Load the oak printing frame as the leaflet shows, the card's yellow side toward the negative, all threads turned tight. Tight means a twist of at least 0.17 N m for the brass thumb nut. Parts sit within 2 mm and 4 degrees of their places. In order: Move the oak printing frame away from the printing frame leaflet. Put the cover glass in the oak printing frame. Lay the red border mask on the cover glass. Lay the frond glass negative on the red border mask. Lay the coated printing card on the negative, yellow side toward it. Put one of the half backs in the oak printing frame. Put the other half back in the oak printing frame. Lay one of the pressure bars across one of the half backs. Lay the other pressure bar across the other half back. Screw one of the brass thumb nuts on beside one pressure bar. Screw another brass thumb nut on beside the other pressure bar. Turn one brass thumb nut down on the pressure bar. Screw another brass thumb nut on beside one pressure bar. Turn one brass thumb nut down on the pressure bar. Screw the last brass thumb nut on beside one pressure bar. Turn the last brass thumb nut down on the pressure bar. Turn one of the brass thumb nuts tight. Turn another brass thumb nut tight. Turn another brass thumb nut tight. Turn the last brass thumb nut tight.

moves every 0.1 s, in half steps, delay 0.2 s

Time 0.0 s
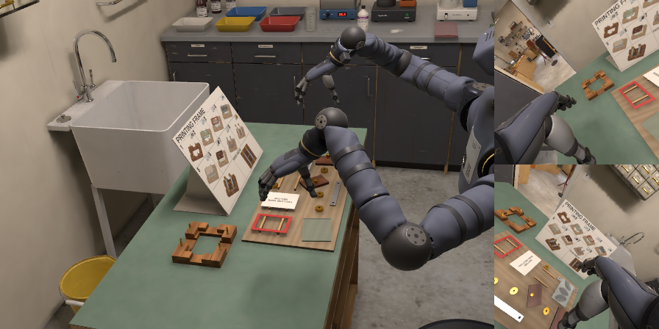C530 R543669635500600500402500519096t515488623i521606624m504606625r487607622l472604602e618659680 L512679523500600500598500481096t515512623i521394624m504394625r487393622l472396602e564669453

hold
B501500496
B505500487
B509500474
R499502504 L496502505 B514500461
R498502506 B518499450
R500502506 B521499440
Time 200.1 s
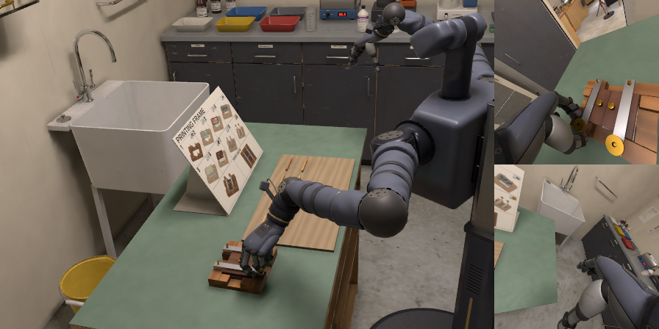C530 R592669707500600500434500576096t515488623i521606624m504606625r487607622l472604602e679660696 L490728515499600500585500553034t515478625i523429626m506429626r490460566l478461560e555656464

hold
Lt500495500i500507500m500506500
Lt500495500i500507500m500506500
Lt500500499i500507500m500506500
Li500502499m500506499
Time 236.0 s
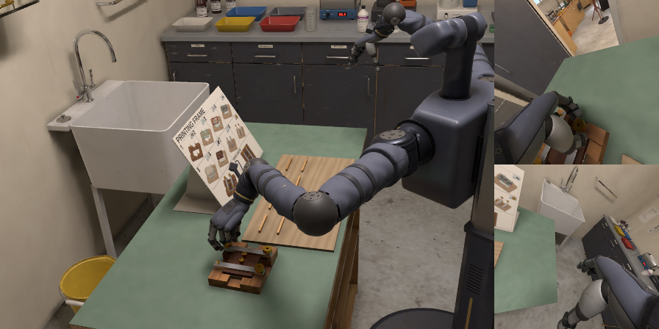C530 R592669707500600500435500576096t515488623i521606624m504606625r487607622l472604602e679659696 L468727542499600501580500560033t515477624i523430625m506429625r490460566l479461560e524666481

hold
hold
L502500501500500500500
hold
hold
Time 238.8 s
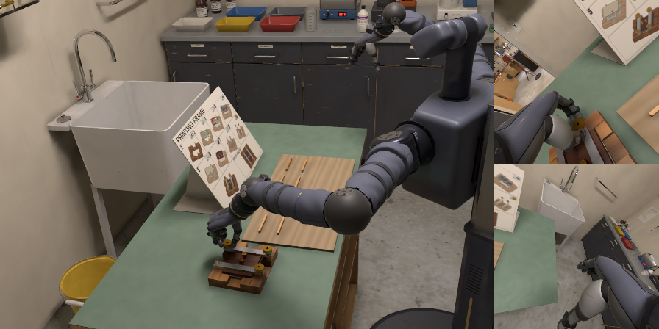C530 R592669707500600500434500576096t515488623i521606624m504606625r487607622l472604602e679660696 L469728542500600499588500453017t516469624i523437625m506437625r490459557l479460552e539658470

L499500498500562500500
L498500499500564500500e489536501
L498500499500566500500t499486496r500498499l500499499
L500500500501578498500
L500502500501590498500
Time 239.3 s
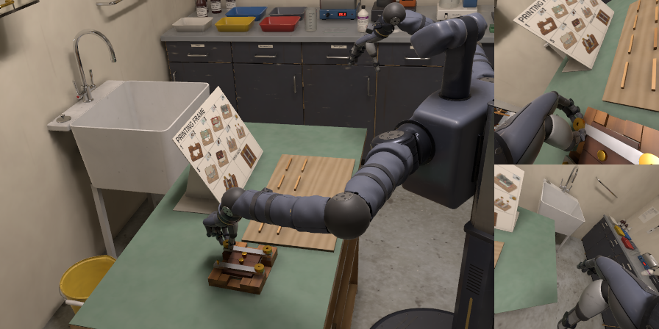C530 R592669707500600500434500576096t515488623i521606624m504606625r487607622l472604602e679659696 L469728541499600500548500412017t516470624i523437625m506437625r490459556l478459551e538661470

L499502502498602499500
L499500502498610499500
L499500502499614498500
L499502502499616498500
L499500502498616499500
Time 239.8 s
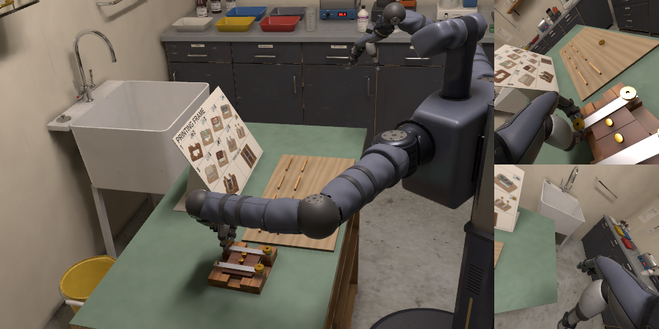C530 R592669707500600500434500576096t515488623i521606624m504606625r487607622l472604602e679659696 L468728541499600500461500408017t515470624i523437625m506437625r490457556l478458551e525667480

L501500502498614499500
L501502502498614499500
L501500502496614499500e463502558
L501500502496582499500
L499500502496536499500
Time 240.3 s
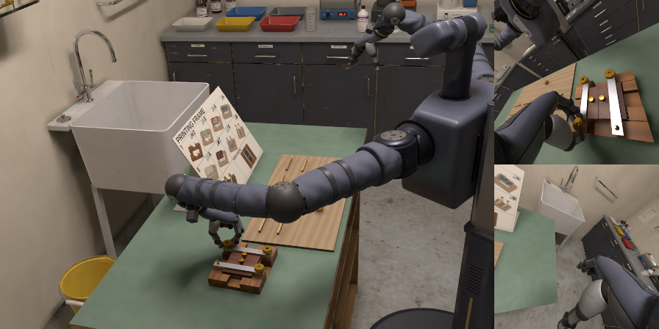C530 R592669707500600500434500576096t515488623i521606624m504606625r487607622l472604602e679659696 L468728541499600502401500489017t515470624i523437625m506438625r490457556l478458551e509670500

L501500498
Lt499487496
Lt498491498i500504499m500505499
hold
Lt499494498i500503499m500503499
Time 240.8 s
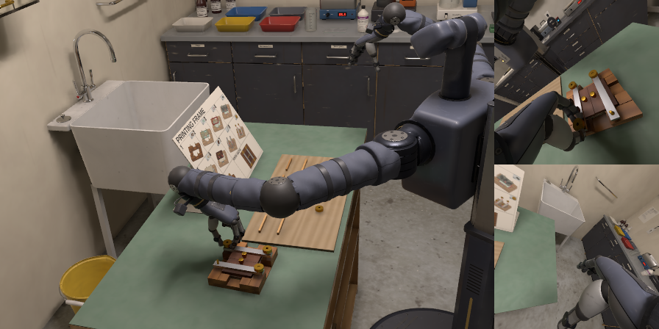C530 R592669707500600500434500576096t515488623i521606624m504606625r487607622l472604602e679659696 L468728542500600500401500515017t515470624i523437625m506437625r490457556l478458551e506669505

Lt500498499i499500500m500501499
L500500500500498500500t501500500i499499500m500499500
L500500500500496500500t501502500i500497500m500498500
L500500500500480500500t500503500i500496500m500497500
L500498500499440502500t500505500i500495500m500494500r500501501l500500501
L501496498499404502500i500496500r500502504l500502504
